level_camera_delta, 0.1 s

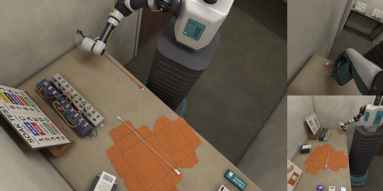R -207 1199 893, -24 95 22, 68 0 73, 0, tips 18 38 106, 19 52 108, 6 44 66, -10 40 59, -21 40 53. Base. Camera 2041, 10 91 40, 99 -11 0

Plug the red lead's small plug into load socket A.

R499475501500500500500t500502499i500498499m500500500r500502500l500501499 B500500500
